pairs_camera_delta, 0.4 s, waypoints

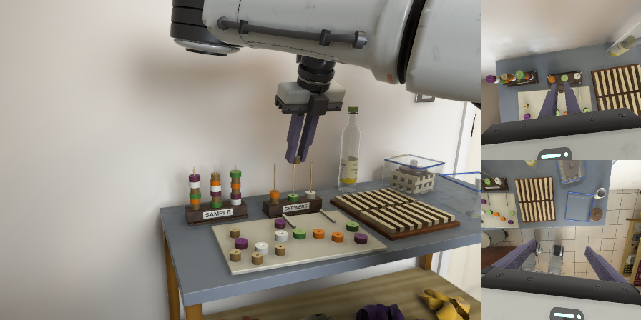R 521 -131 639, 1 96 26, 99 -4 13, 128. L 124 -10 768, -11 82 56, 95 -8 30, 17. Base. Camera 343, -1 -96 -26

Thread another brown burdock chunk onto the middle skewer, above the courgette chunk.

R: position x=+0 y=+0 z=+0 | L: position x=+0 y=-25 z=+31 rotation rx=+0.4 ry=-0.1 rz=+0.1 grip=-4
